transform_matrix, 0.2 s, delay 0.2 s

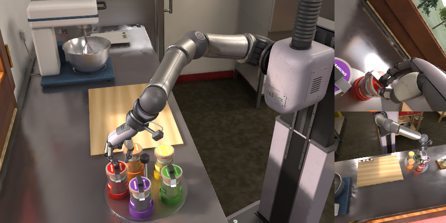R 677 -34 997, 0 0 -100, 94 -34 0, 17, tips 13 24 105, 20 54 105, 6 54 105, -8 34 55. Base. Camera 964 690 1658, -44 -72 -55, -85 52 0
matrix: 0.342 0.940 0.003 0.677 0.940 -0.342 0.001 -0.034 0.002 0.003 -1.000 0.997; gripper: 0.017; thumb: 0.013 0.024 0.105; index: 0.020 0.054 0.105; middle: 0.006 0.054 0.105; ring: -0.008 0.034 0.055
base: 0.000 0.000 0.000

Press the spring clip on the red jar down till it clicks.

matrix: 0.343 0.939 0.002 0.676 0.939 -0.343 0.001 -0.034 0.002 0.001 -1.000 0.982; middle: 0.005 0.054 0.106; ring: -0.009 0.033 0.055
